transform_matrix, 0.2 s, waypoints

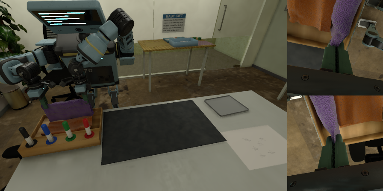R 408 -234 876, 0 0 -100, 100 1 0, 2. L 405 -20 876, -1 1 -100, -100 -2 1, 3. Base. Camera 1127 186 1351, -82 14 -55, 18 98 -2
right matrix: -0.011 1.000 0.003 0.408 1.000 0.011 -0.004 -0.234 -0.004 0.003 -1.000 0.876; gripper: 0.002
left matrix: 0.020 -1.000 -0.008 0.405 -1.000 -0.020 0.014 -0.020 -0.014 0.008 -1.000 0.876; gripper: 0.003
base: 0.000 0.000 0.000

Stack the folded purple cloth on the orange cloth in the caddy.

right matrix: -0.008 1.000 0.007 0.430 1.000 0.008 -0.005 -0.234 -0.005 0.007 -1.000 0.856; gripper: 0.001
left matrix: 0.016 -1.000 -0.001 0.427 -1.000 -0.016 0.007 -0.020 -0.007 0.001 -1.000 0.856; gripper: 0.001
